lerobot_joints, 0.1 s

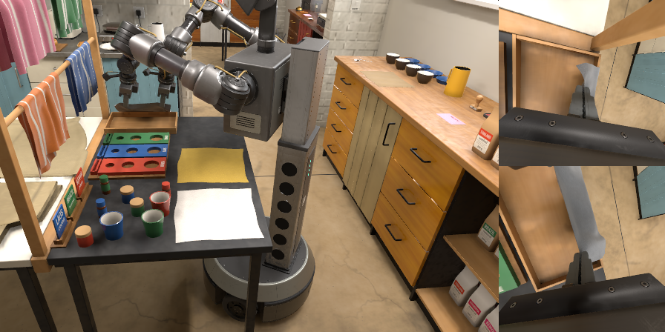R joints 122 -9 -125 101 -58 10 -12, 525 -20 94, 30 -13 -95, 43 -87 25, 2. L joints 111 5 -122 77 -52 12 14, 663 56 94, 31 -13 -94, 42 -87 25, 2. Torso joints 627. Base. Camera -370 1258 722, 29 -80 -52, -93 -37 5
{"right_j1.pos": 122.4, "right_j2.pos": -9.0, "right_j3.pos": -124.7, "right_j4.pos": 100.6, "right_j5.pos": -58.4, "right_j6.pos": 10.4, "right_j7.pos": -12.1, "right_grip.pos": 2, "left_j1.pos": 111.1, "left_j2.pos": 4.9, "left_j3.pos": -122.3, "left_j4.pos": 77.5, "left_j5.pos": -52.0, "left_j6.pos": 11.6, "left_j7.pos": 14.4, "left_grip.pos": 2, "t1.pos": 626.8, "forward.pos": 0.0, "left.pos": 0.0, "turn_left.pos": 0.0}

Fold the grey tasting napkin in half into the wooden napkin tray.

{"right_j1.pos": 121.1, "right_j2.pos": -11.0, "right_j3.pos": -124.4, "right_j4.pos": 99.9, "right_j5.pos": -58.6, "right_j6.pos": 9.7, "right_j7.pos": -10.6, "right_grip.pos": 1, "left_j1.pos": 110.8, "left_j2.pos": 7.0, "left_j3.pos": -123.1, "left_j4.pos": 80.7, "left_j5.pos": -50.7, "left_j6.pos": 9.5, "left_j7.pos": 14.9, "left_grip.pos": 1, "t1.pos": 626.7, "forward.pos": 0.0, "left.pos": 0.0, "turn_left.pos": 0.0}
